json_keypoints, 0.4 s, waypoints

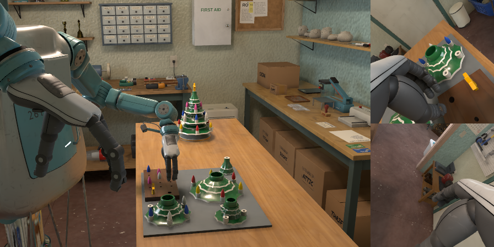R 429 -371 413, 0 0 -100, 100 0 0, 96, tips 15 -12 123, 21 106 124, 4 106 125. L 300 375 83, 0 0 -100, -51 86 0, 20, tips 15 -29 124, 24 -64 125, 6 -65 125. Base. Camera 707 -797 619, -28 92 -28, 96 28 -2
{"right": {"points": [428.7, -370.9, 533.1, 370.8, -370.9, 413.1, 486.8, -370.7, 413.2], "thumb": [15.0, -12.0, 123.1], "index": [21.2, 105.6, 124.3], "middle": [4.0, 106.3, 125.3]}, "left": {"points": [300.1, 375.1, 202.6, 290.1, 391.7, 82.5, 310.4, 357.4, 82.7], "thumb": [15.3, -29.5, 124.1], "index": [23.7, -64.3, 125.1], "middle": [5.8, -64.6, 125.1]}, "base": [0.0, 0.0, 0.000]}

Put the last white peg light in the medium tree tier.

{"right": {"points": [428.8, -370.7, 533.0, 370.8, -370.9, 413.0, 486.8, -370.7, 413.0]}, "left": {"points": [227.1, 464.8, 190.2, 225.2, 484.7, 70.2, 229.3, 444.8, 70.2], "thumb": [14.6, -29.2, 124.1], "index": [23.7, -64.4, 125.1]}, "base": [0.0, 0.1, 0.000]}
